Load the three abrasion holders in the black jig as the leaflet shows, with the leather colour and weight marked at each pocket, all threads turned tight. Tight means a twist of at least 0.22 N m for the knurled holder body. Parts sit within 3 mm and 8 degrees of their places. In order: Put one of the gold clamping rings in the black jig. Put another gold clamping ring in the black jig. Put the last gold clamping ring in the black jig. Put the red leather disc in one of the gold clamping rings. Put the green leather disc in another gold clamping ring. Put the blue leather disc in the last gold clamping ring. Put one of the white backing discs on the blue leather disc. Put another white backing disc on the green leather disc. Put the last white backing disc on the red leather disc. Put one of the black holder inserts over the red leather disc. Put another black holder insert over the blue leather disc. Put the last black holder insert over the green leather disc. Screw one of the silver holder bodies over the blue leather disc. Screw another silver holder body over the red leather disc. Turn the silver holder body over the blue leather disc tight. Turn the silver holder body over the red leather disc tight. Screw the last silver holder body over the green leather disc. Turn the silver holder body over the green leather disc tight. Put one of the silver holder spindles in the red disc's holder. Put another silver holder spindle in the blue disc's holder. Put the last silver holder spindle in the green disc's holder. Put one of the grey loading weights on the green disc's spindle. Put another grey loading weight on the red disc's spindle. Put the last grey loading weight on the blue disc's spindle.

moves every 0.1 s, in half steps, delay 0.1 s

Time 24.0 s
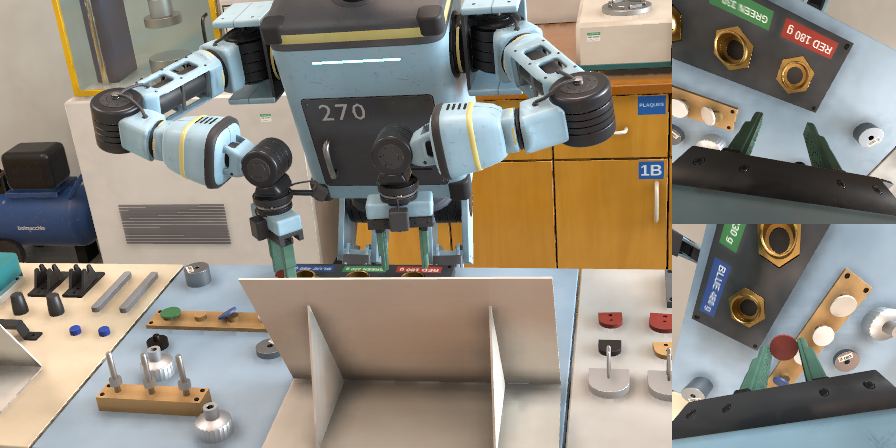C523 R462695653500600501549501413037e392623682 L514690637500600499599500486058e590624634

R602504507 L570488434500512500500
R602504507 L569488436499514499500
R600504508 L564488437499512499500
R600506508 L550490451499510499500
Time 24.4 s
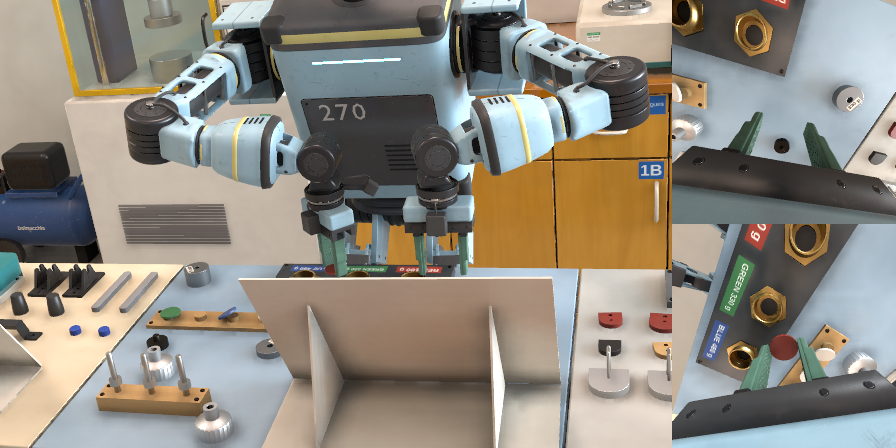C523 R484696655500600501548501413037e410627672 L529687623500600499597500477058e604621639

R600506508 L536494465500508500500
R600504508 L519498482
R596504510
R575504508
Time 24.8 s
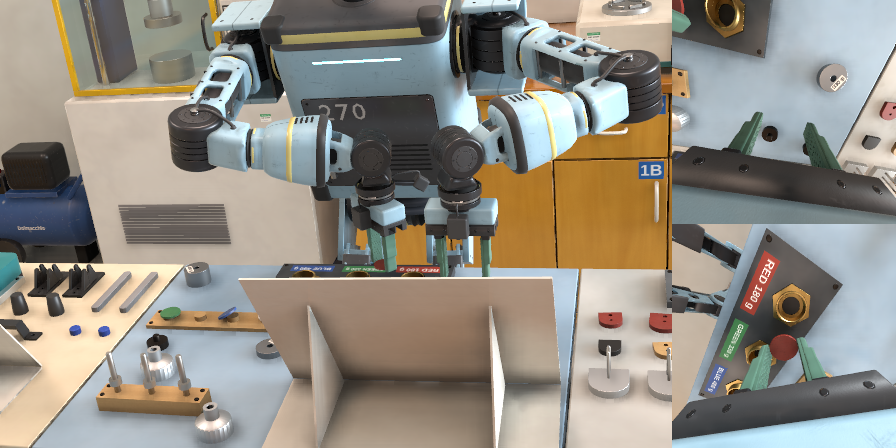C523 R506697656500600501549501413037e430630666 L534686618500600500596500473058e607621641

R552502505
R527500502
hold
R500500500
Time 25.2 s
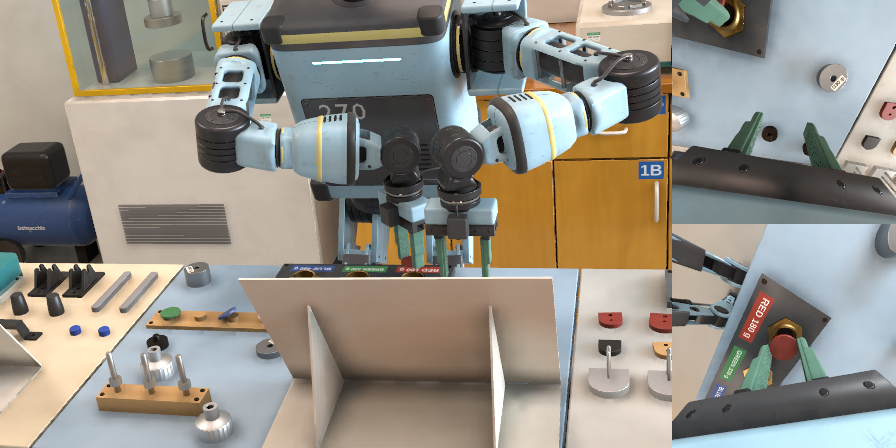C523 R513697657500600501548501413037e437630665 L533686618500600500596500473058e607621641

hold
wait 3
R499518499
R497534497
R500534497
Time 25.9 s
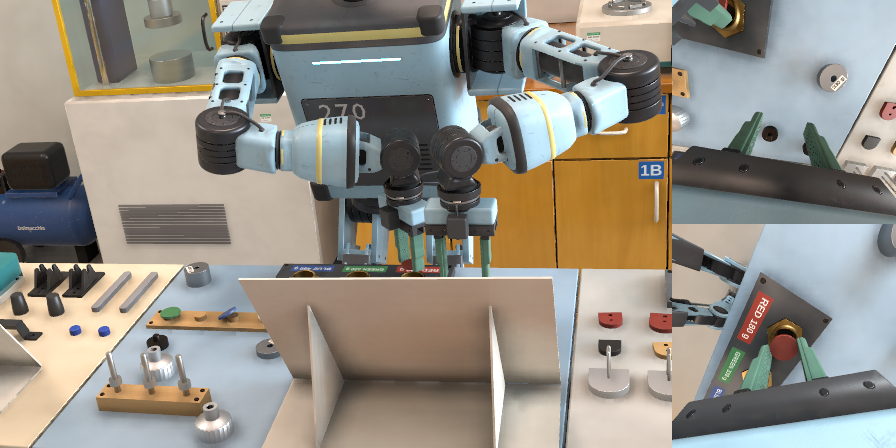C523 R513701657500600501549501413037e437632666 L533686618500600500596500473058e607621641

R500526497499500501500
R500514500
hold
R500502500
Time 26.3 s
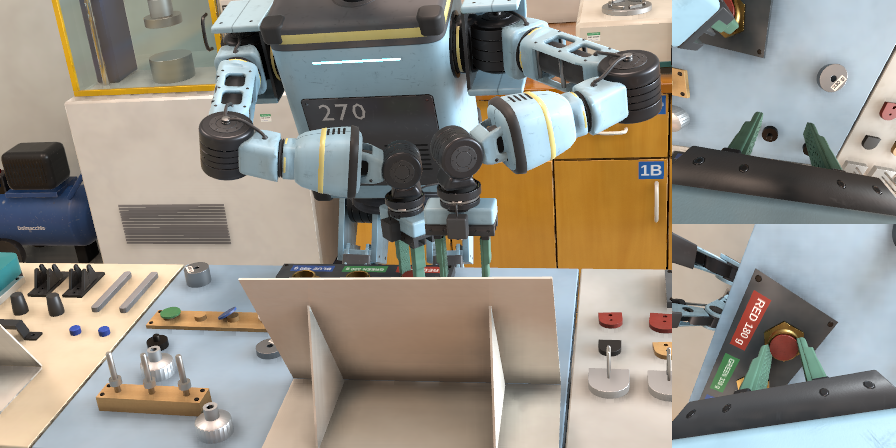C523 R513704656500600500549501413037e438634666 L533686618500600500596500473058e607621641

hold
hold
R500502500500500500513
hold
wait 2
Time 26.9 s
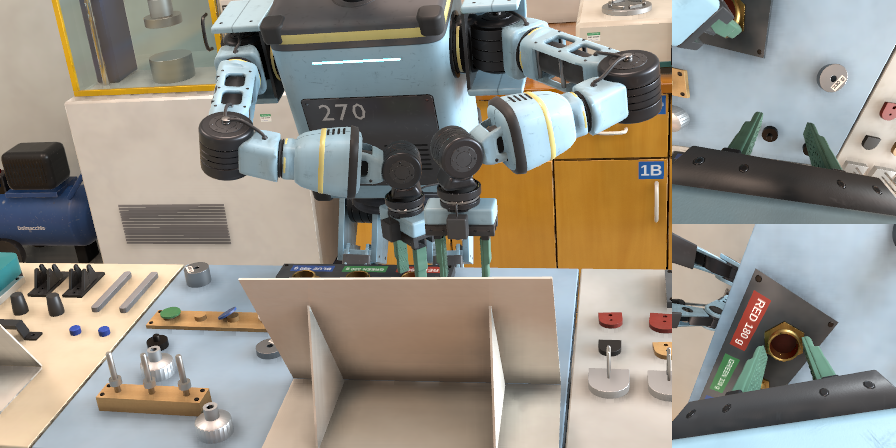C523 R513705656500600500549500413050e438634666 L533686618500600500596500473058e607621641

R496490501
R489470500
R465462498500496500500
R432468496500492500500
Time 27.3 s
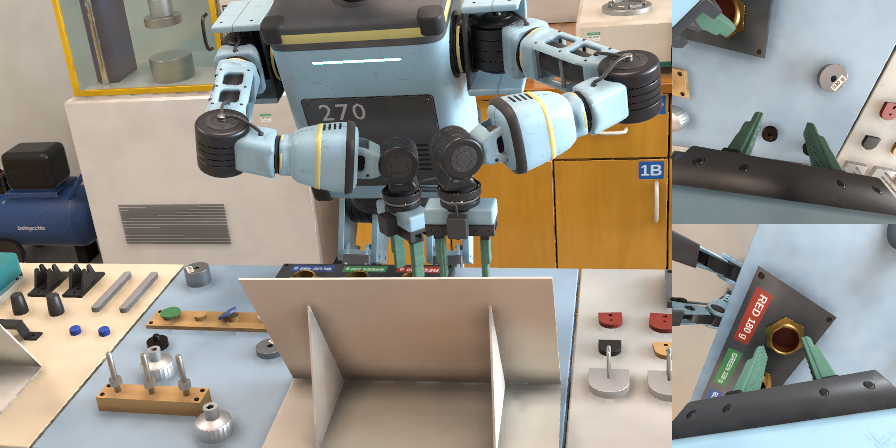C523 R509699656500600500550500413050e433631666 L534686618500600500596500473058e607621641

R408480495500492500500e412472510
R397488495500490500500 Le499492499
R394496497503488500500
R394498497503488500500 L500498500
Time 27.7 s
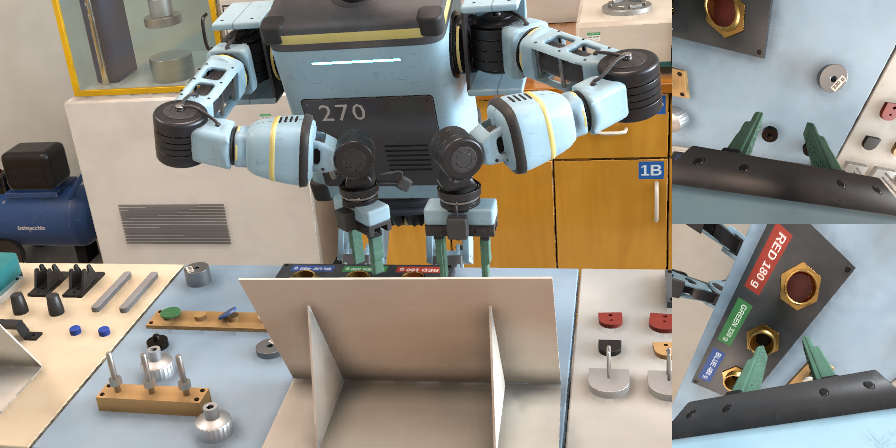C523 R488696656500600500556500417050e413626670 L533686618500600499596500473058e607620640

R393502496501490501500
R394500495500490500500
R393500496500490500500
R393500496500490500500
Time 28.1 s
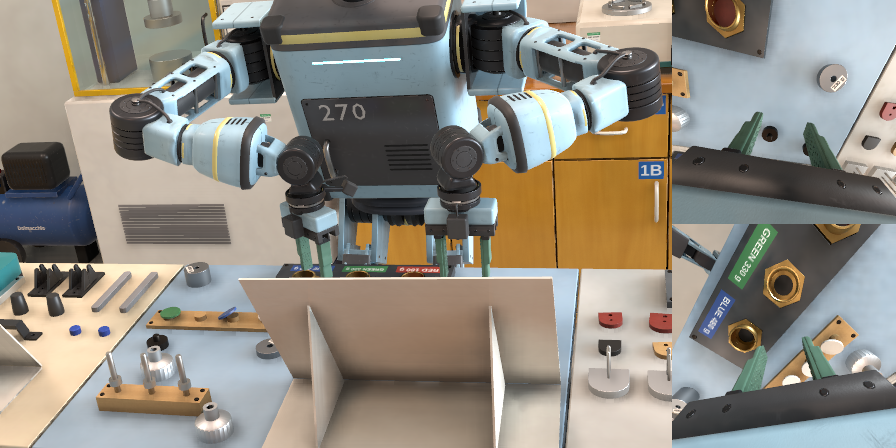C523 R464696655500600501563500422050e393624681 L533686618500600500596500473058e607620641

R393500496500488500500
R393500496501488501500e434482561
R393500496501490501500e441482563
R394500495500490500500e447486566
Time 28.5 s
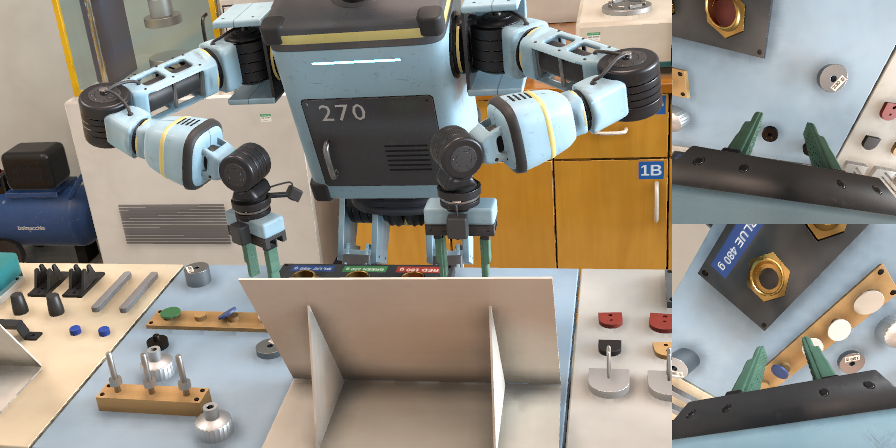C523 R440696654500600501569500428050e378621696 L534686618500600500596500473058e607620640

R394500495500488500500
R391500494500488500500
R393500496500490500500
R394500495499490501500
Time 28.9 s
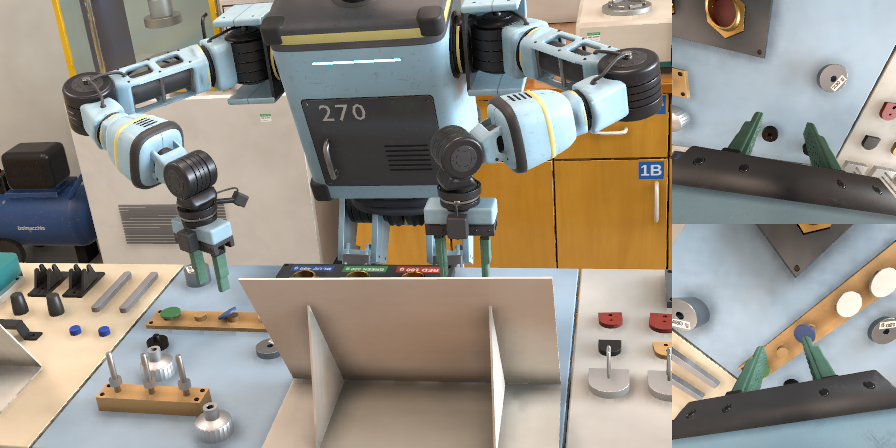C523 R416696653501600501575500434050e369619710 L533686618500600500596500473058e607620640

R408500495500490500500
R431500498501492501500
R456500498
R482500498
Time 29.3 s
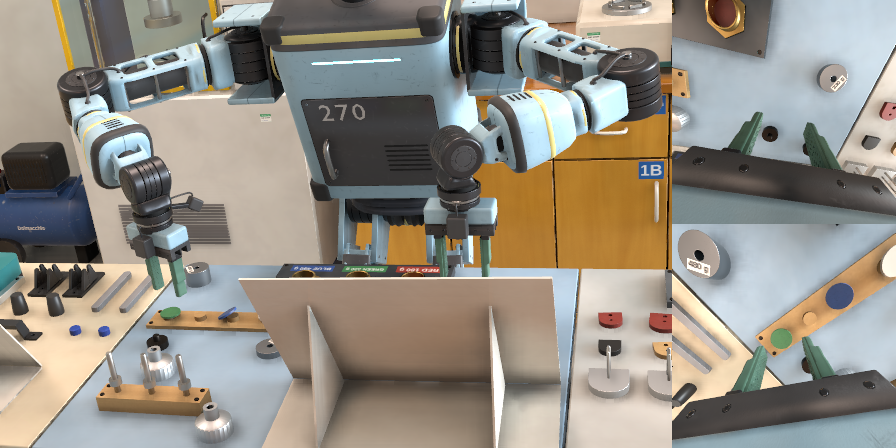C523 R401696653500600501579500438050e366619718 L533686618500600500596500473058e607620640

R497500500500500500500
hold
hold
R500500500
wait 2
R500514500e501498496
R500528500
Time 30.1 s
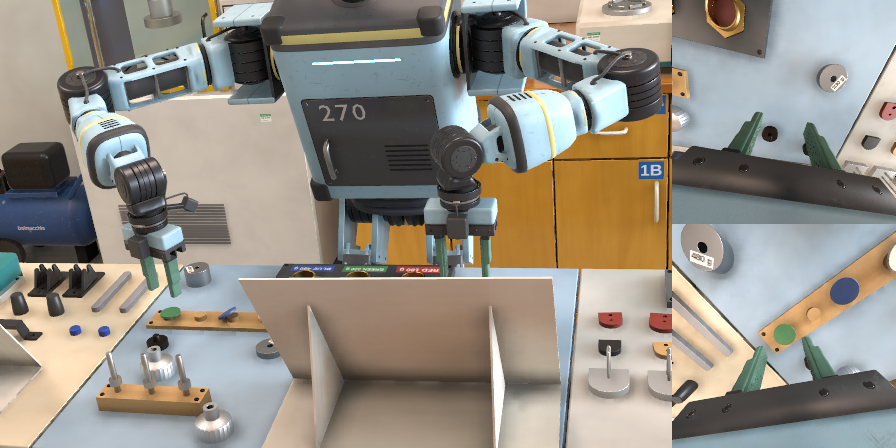C523 R400697653500600501579500438050e366619718 L533686618500600500596500473058e607620640

R500538500
R500544500
R500538500
R501528499
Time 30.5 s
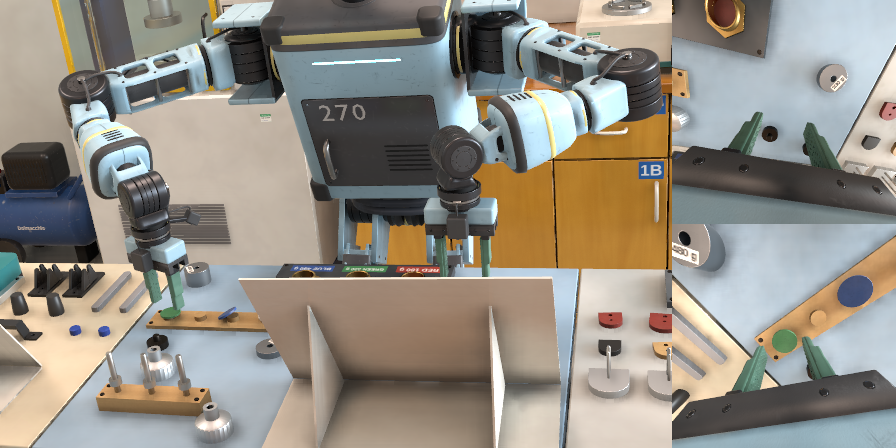C523 R400705653500600501579500438050e367622716 L533686618500600500596500473058e607620640

R500514500
hold
R500500500
R500500500500500500483
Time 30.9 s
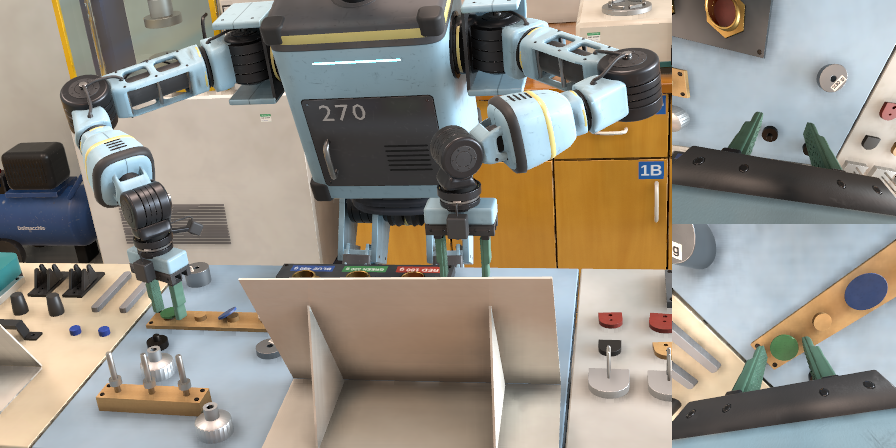C523 R400708653500600501579500438050e367623716 L533686618500600500596500473058e607620640

hold
hold
hold
hold
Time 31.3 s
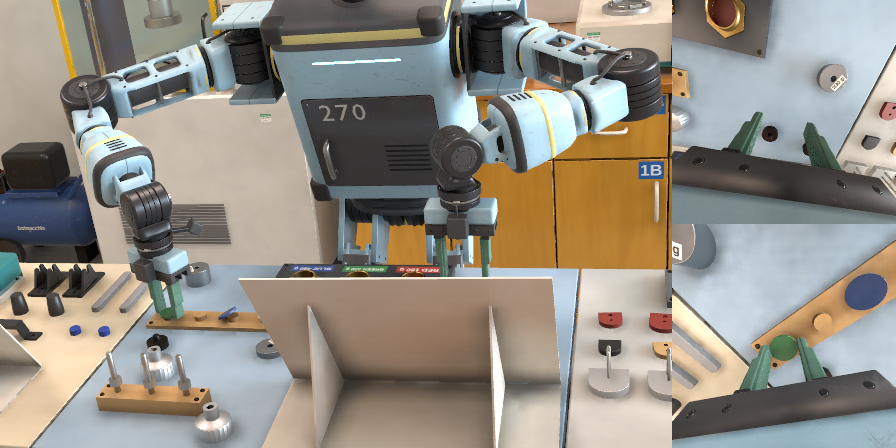C523 R400708653500600501579500438037e367623716 L533686618500600500596500473058e607620640

hold
R508482500
R521464502
R551462506
R579472512
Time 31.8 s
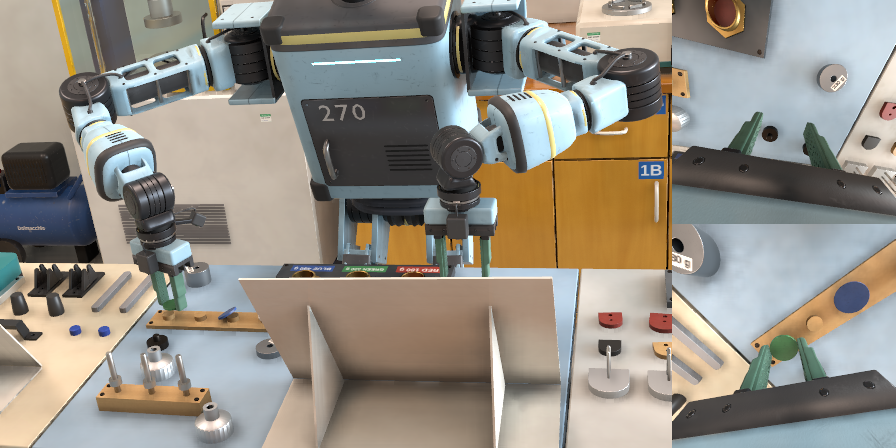C523 R406702654501600501579500438037e367621715 L533686618500600500596500473058e607620640

R596482512e519492459
R602490513500500500500
R605494513
R606496514
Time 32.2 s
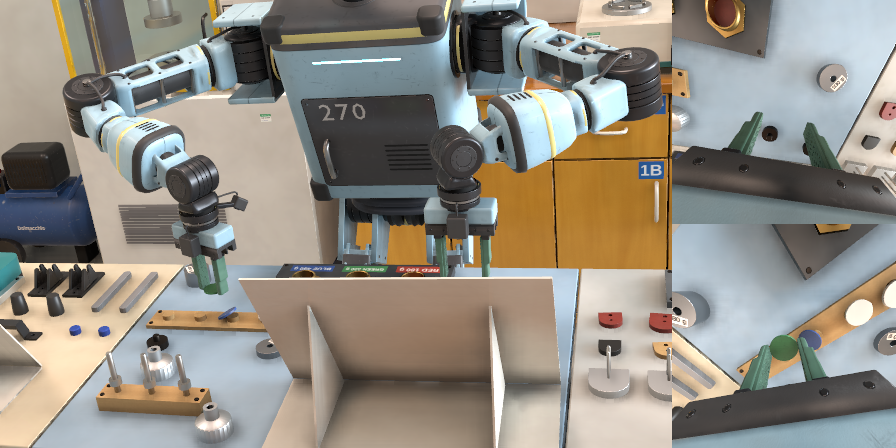C523 R428699656500600501579501438037e372621704 L533686618500600500596500473058e607620641

R606498514
R606498514e550506434
R606496514
R606496514
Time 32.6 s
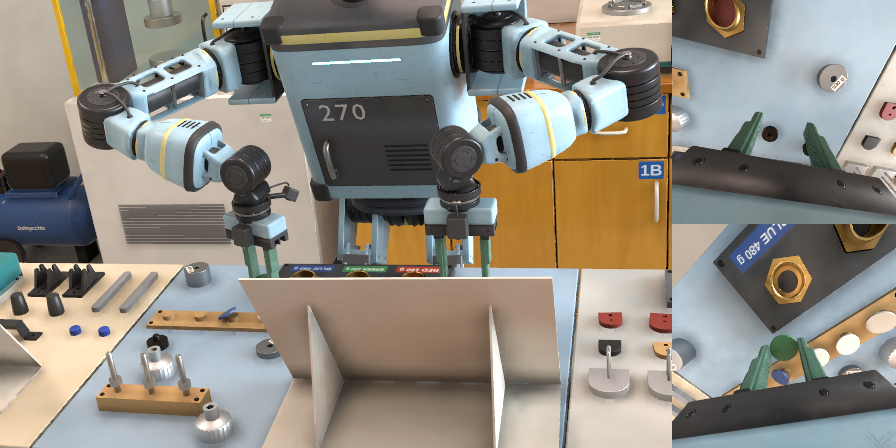C523 R451699659500600501579501438037e383623690 L534686618500600500596500473058e607620640

R606496514
R604496515
R603498514
R599498512
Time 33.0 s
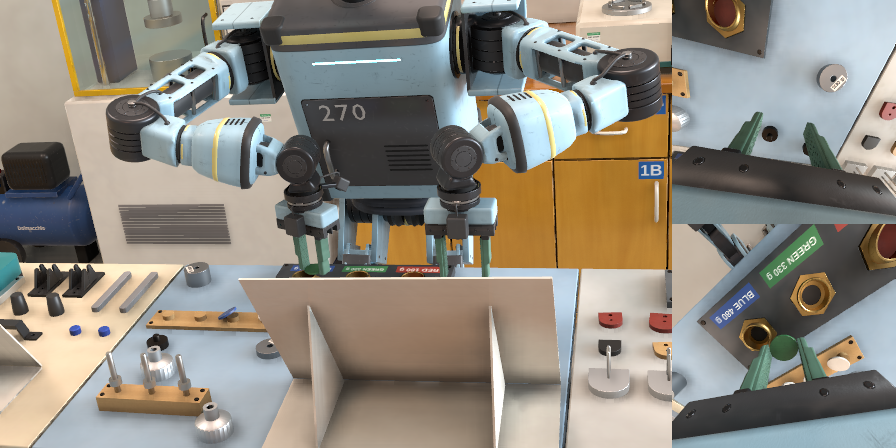C523 R474698662500600501579501438037e400626677 L533686618500600500596500473058e607620640

R580498511
R558498508
R528498503
hold
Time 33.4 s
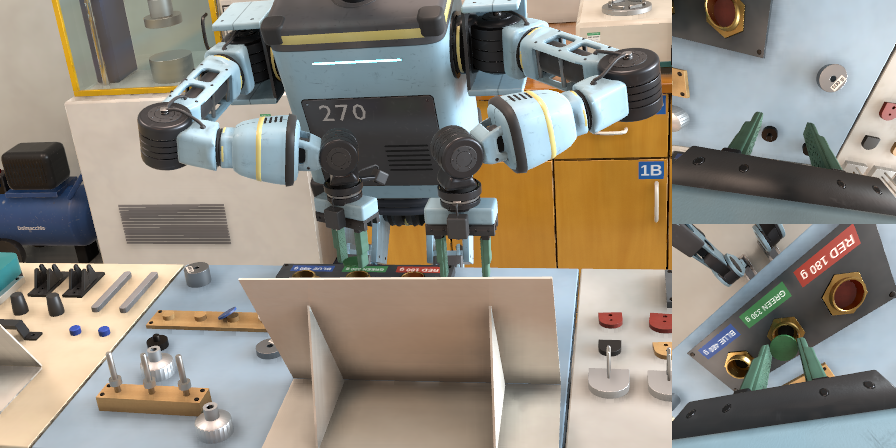C523 R488697664500600501579501438037e412628671 L534686618500600500596500473058e607620640

R500500500
hold
hold
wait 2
R500516500e504500499
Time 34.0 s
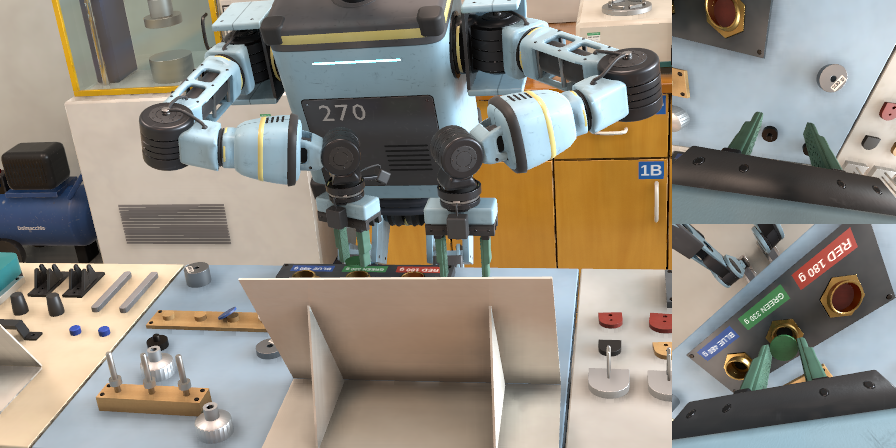C523 R488697664500600501579500438037e412628671 L533686618500600500596500473058e607620640

R501532499
R501532499
R500526500
R499516501
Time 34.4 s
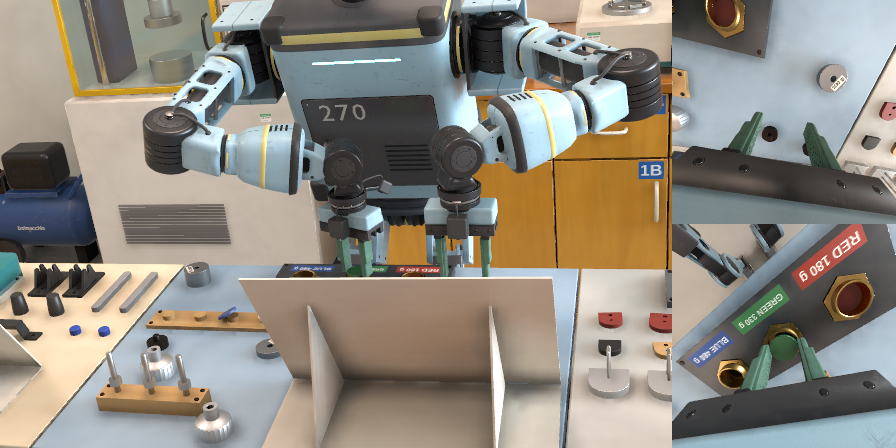C523 R488704663500600501579500438037e413631671 L534686618500600500596500473058e607620641

hold
hold
R499502499501500501513
hold
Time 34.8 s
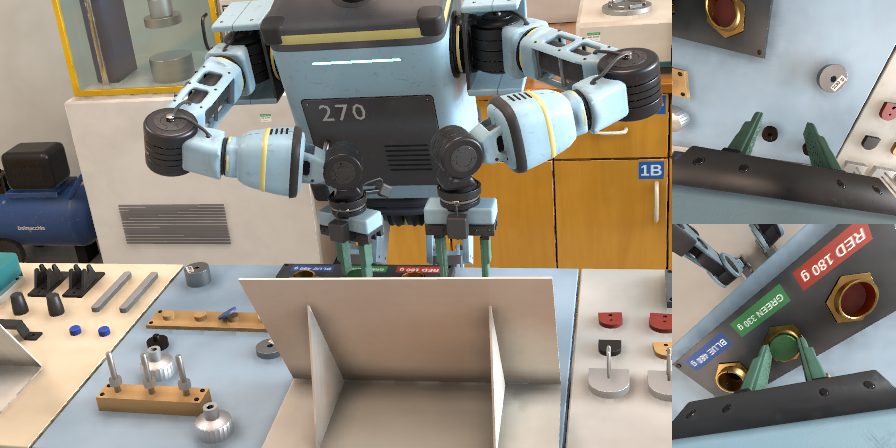C523 R488704663500600501579501438045e413631671 L533686618500600500596500473058e607620640

hold
hold
R500496500500502500500
R494480500501504499500
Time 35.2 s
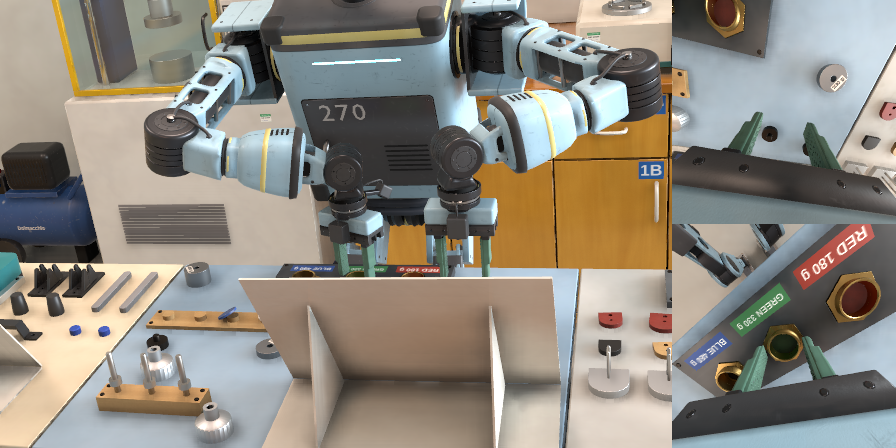C523 R488704663500600502578501438050e413631671 L534686618500600500596500473058e607620640

R483466497503510497500
R456466492506530494500
R429476488509548489500
R414486486511556486500
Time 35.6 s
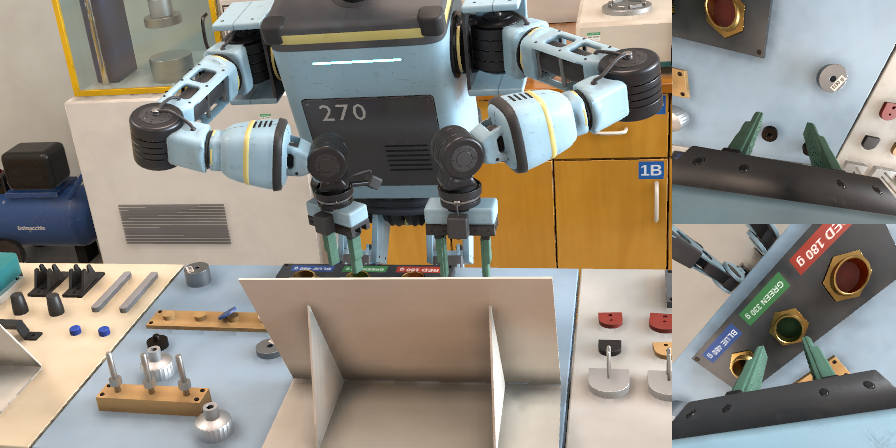C523 R479698662506600505563500423050e401628676 L534686618500600500596500473058e607620640

R411494486512558483500
R414500483509560483500
R413502482506560483497
R411502481504560482500
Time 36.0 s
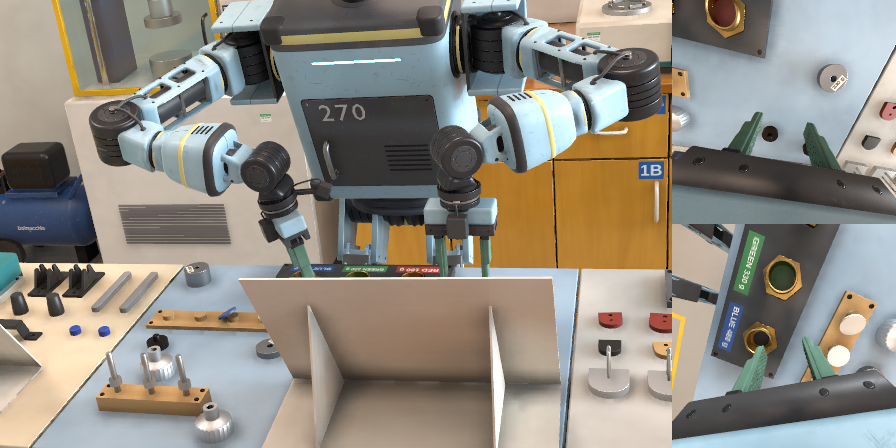C523 R459697658521598506523501403050e381630694 L534686618500600500596500473058e607620641

R413502479502558482500e435496588
R411502478499558482500e445494587
R411502478499560482500e452494586
R411502478496560482500
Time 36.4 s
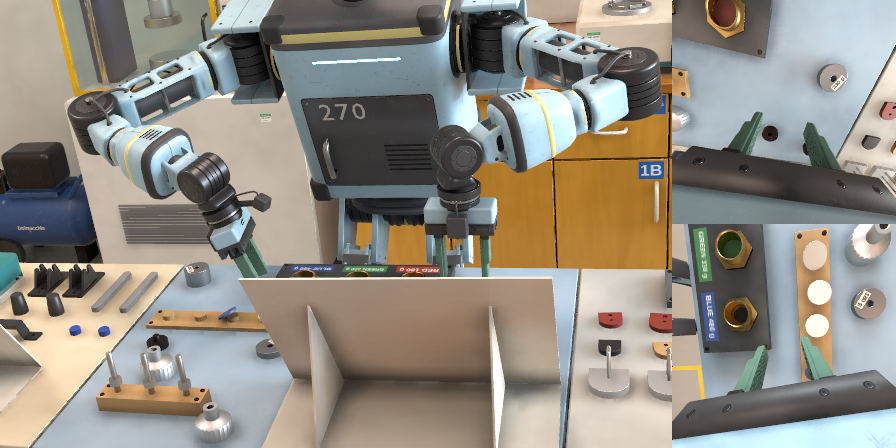C523 R439698654535594493478501403047e369629713 L534686618500600500596500473058e607620641

R415500476493556484500
R431500481493544487500
R452500485494530491500
R475500491499516496500
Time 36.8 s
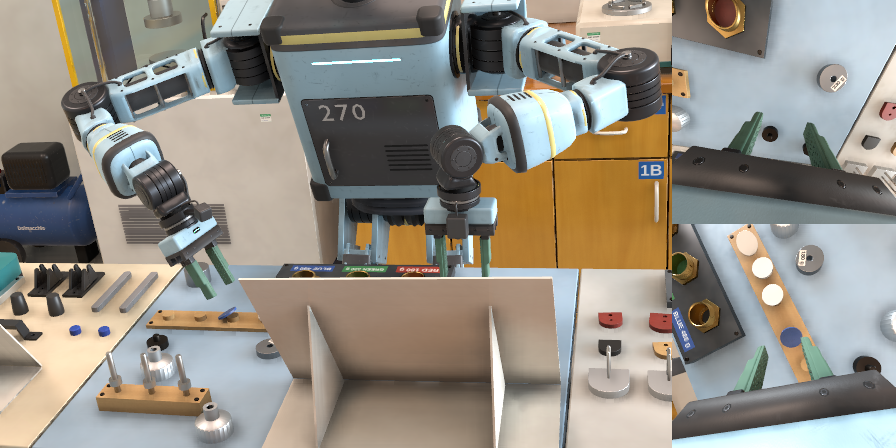C523 R424697650539589476446501416047e364628727 L533686618500600500596500473058e607620641

R492502497
hold
hold
hold
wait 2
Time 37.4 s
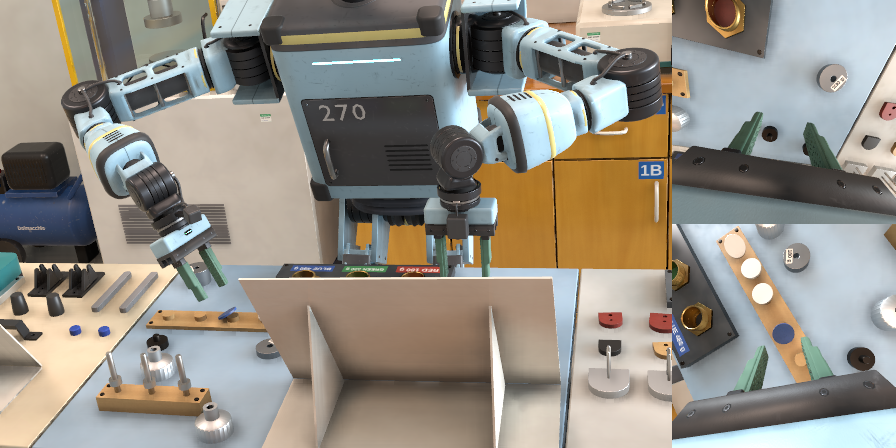C523 R423698649539589476445501417047e364629727 L533686618500600500596500473058e607620641

R506512497
R513526493499500499500
R519536490
R519538490
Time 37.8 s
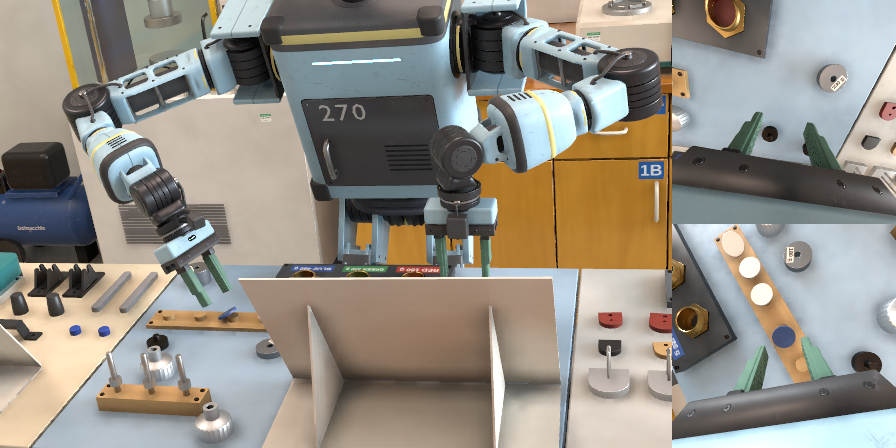C523 R425702648539589475445501417047e365631725 L533686618500600500596500473058e607620640

R516534490
R513524493
R506514497
hold
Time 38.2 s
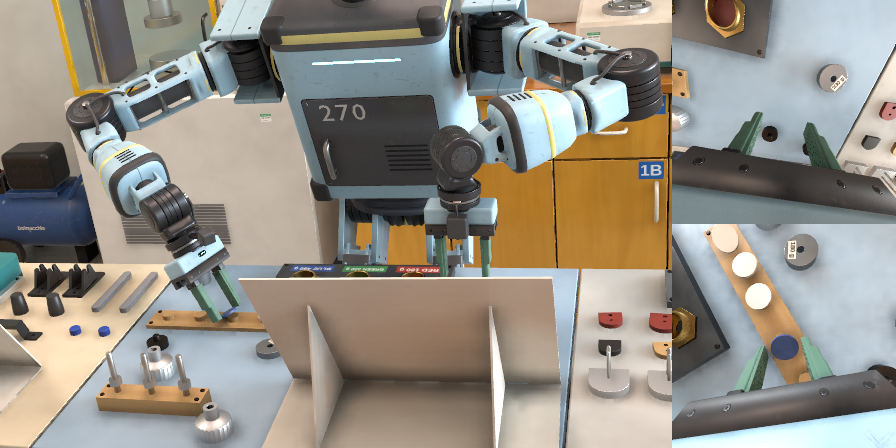C523 R428708647539589475445501417047e367634722 L533686618500600500596500473058e607620640

hold
R500498500500500500486
hold
hold
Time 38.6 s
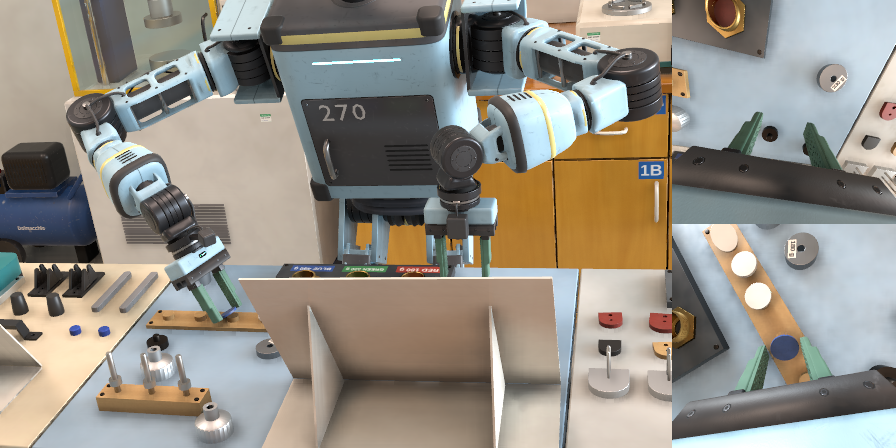C523 R428708647539589475445501417038e367634722 L533686618500600500596500473058e607620640

hold
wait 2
R507480504501496501500
R518462513503490506500
R545460532507476516500e507476468
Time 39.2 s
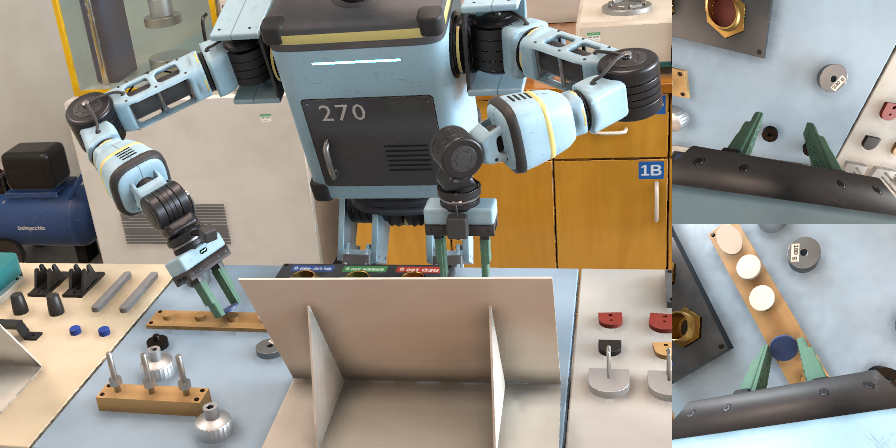C523 R430704648538590477448501415037e366632722 L533686618500600500596500473058e607620640

R569470550512462524500
R581480558514452531500
R586490562511450534500
R584492560507448535500
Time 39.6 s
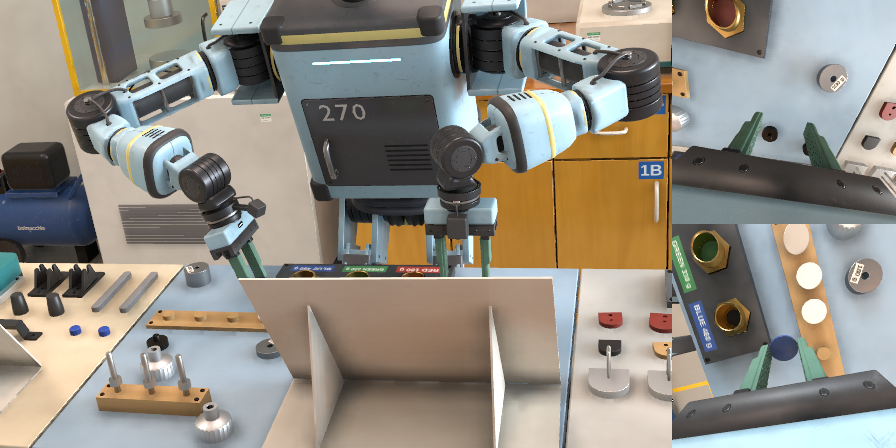C523 R447699660523597496478501402037e372630706 L534686618500600500596500473058e607620640

R580492556504450535500
R566492545501460530500
R549494530500472520500
R525498517498486510500
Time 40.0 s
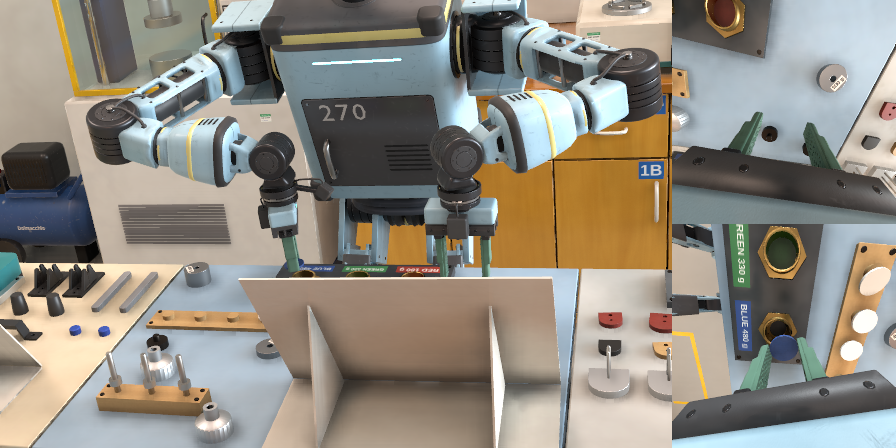C523 R461697669501600501509500400037e386629688 L534686618500600500596500473058e607620640

R506500506500494503500
R500500500
hold
hold
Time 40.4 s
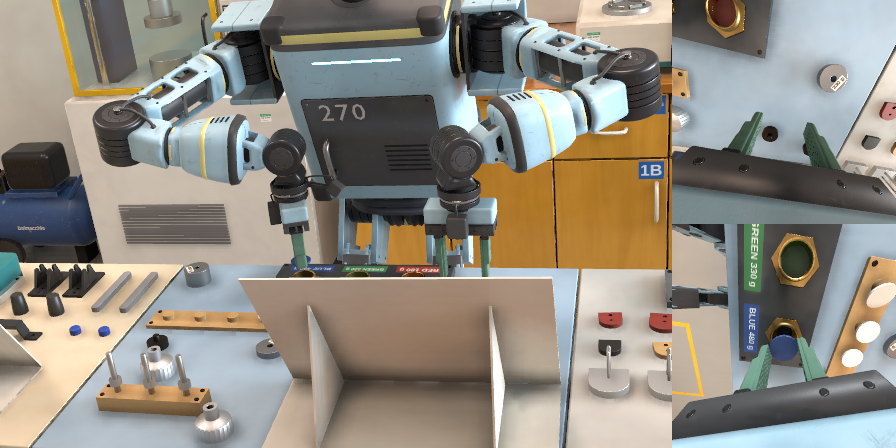C523 R462697670500600501511501401037e388629687 L533686618500600500596500473058e607620640

hold
hold
R500518500
R500532500499502501500e506512497
R500534500
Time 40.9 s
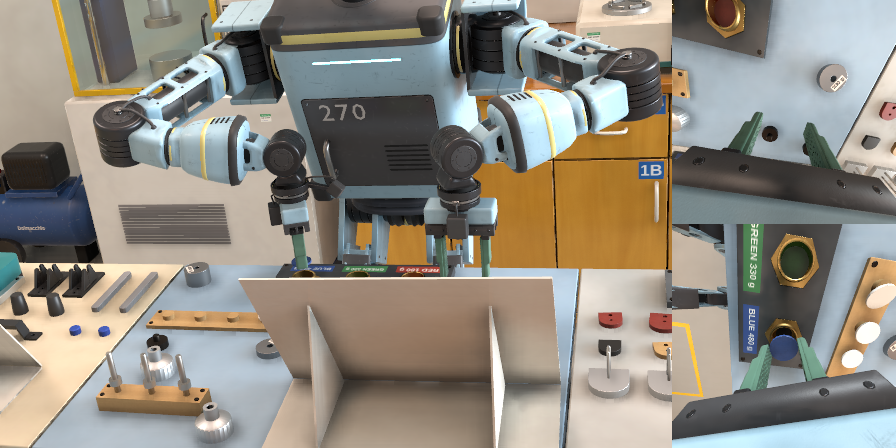C523 R462700670500600501511501401037e388631687 L533686618500600500596500473058e607620640

R500526500
R500516500
hold
hold
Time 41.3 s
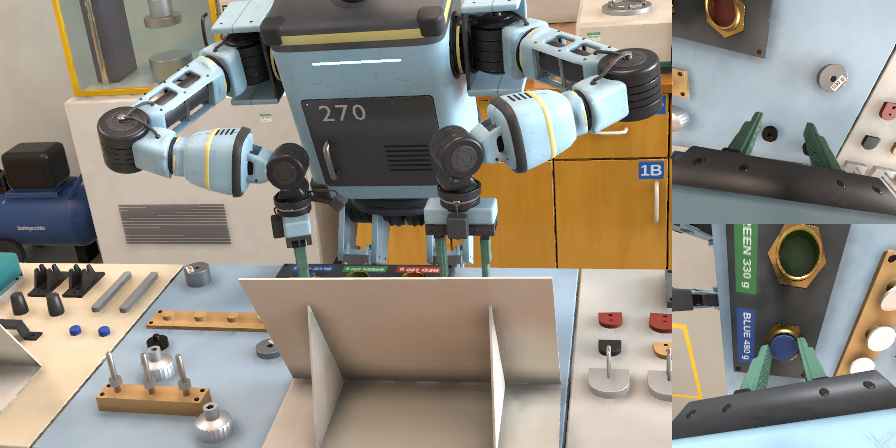C523 R462704670499600500511500401037e389633687 L533686618500600500596500473058e607620640

R500502500500500500513
hold
hold
hold
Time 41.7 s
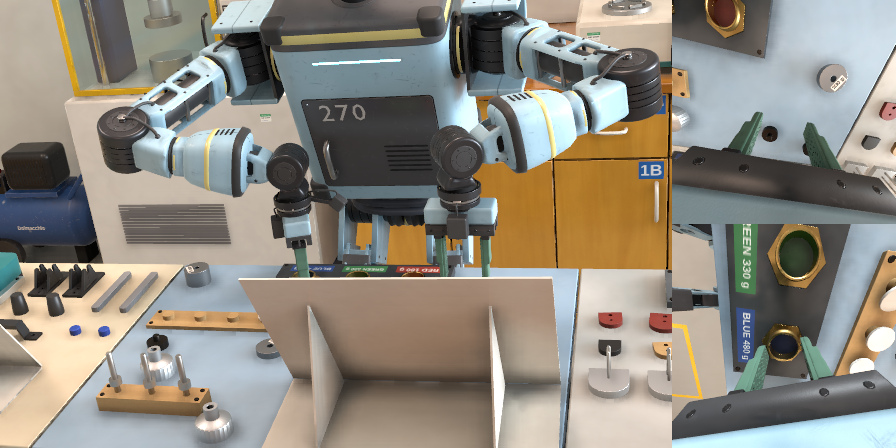C523 R462705670499600500511500401050e389633687 L534686618500600500596500473058e607620640

R500496500
R500482497
R496468490500498500500
R482464467500494500500
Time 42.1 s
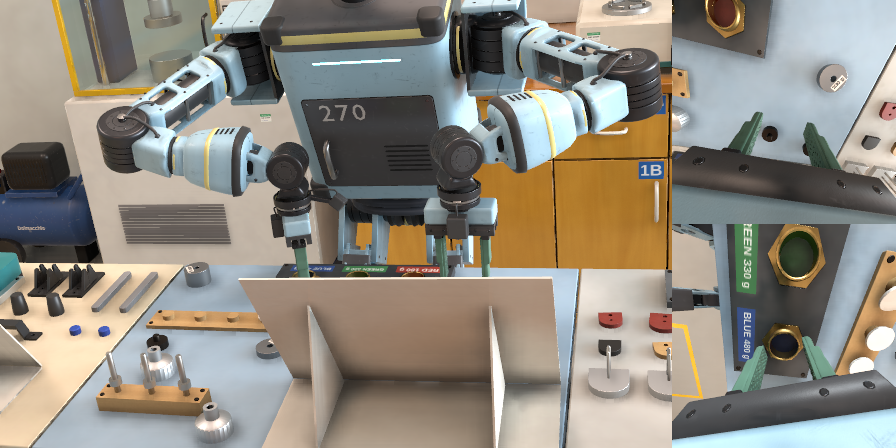C523 R462702670499600500511500401050e388631687 L533686618500600500596500473058e607620640

R470470443500488500500
R463482427501486499500
R460494422501486499500
R460498419500484500500e499484499
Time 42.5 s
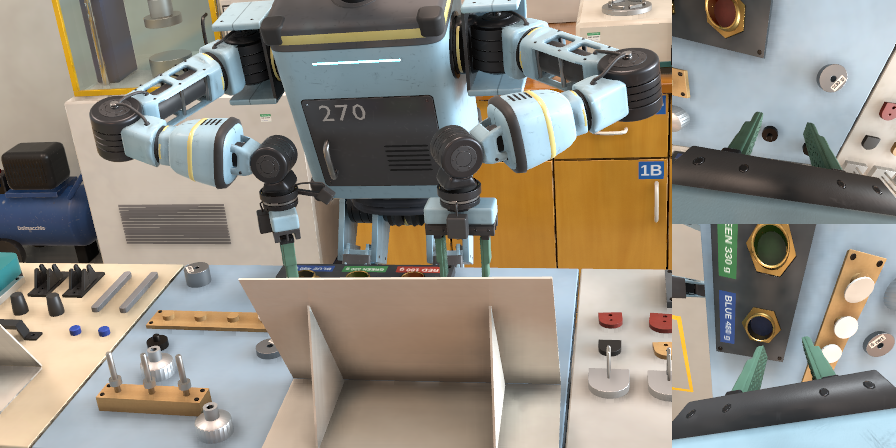C523 R455697657500600501519501402050e386626688 L533686618500600500596500473058e607620640

R461498423500486500500e506488494
R470500440500488500500e504492496
R479500459499492499500
R489500480
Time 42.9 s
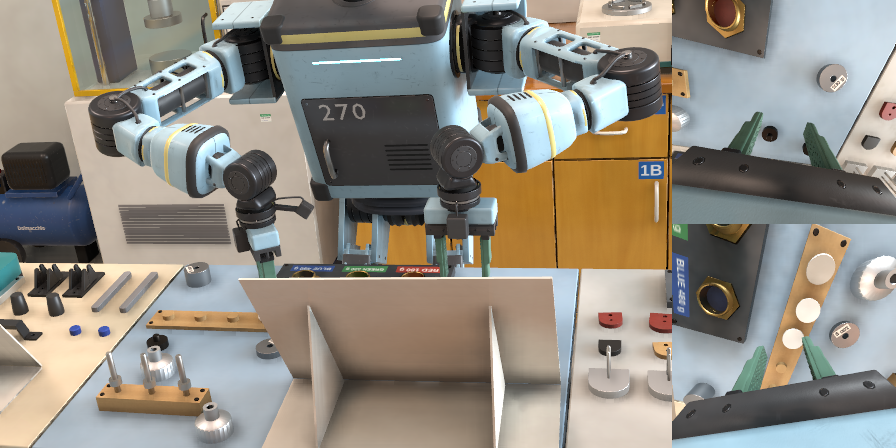C523 R448697642500600501529501404050e387624687 L533686618500600500596500473058e607620641

hold
R500500500500500500500
hold
hold
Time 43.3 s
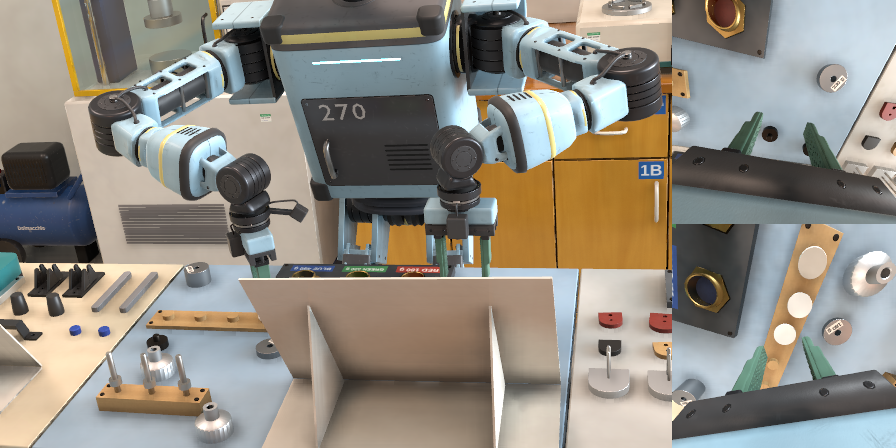C523 R447697641501600501530500405050e387624687 L533686618500600500596500473058e607620641

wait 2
R501514499
R501530499
R500540500
R500542500
